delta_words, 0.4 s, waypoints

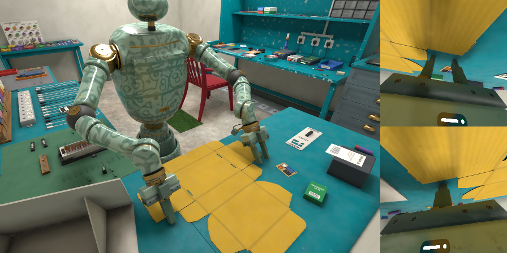R -60 562 382, 34 82 -45, 80 0 60, 0. L 292 560 650, 35 82 -46, 79 0 61, 40. Base. Camera 578, 0 53 85, 100 1 0

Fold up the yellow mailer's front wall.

R down 9 tipaway 0 open 1 L left 1 down 6 tipaway 0 B500500500
